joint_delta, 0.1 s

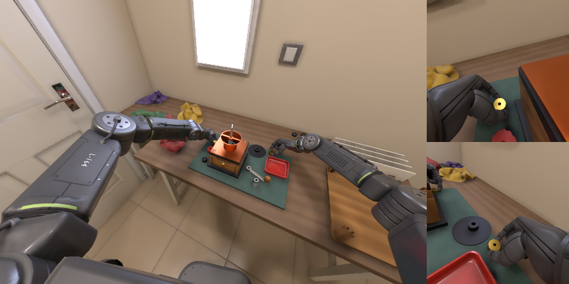R joints 65 38 -78 59 102 -39 -1, 655 -197 28, -11 42 -90, 97 25 0, 9, tips 14 25 104, 13 56 106, 5 37 53, -9 36 47, -18 35 42. L joints 87 25 -122 65 84 -16 61, 676 101 27, 0 -43 -90, -100 0 0, 11, tips 13 -23 105, 13 -56 105, 5 -37 54, -8 -36 48, -18 -35 44. Torso joints 700. Base. Camera 135 14 573, 70 13 -70, 18 -98 0

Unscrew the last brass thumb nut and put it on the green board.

R500500500500500500500491t500504499i500496499m500500501r500500500l500500500 L500500500500500500500489t500498500i500502500m500500500r500500499l500500500 B500500500
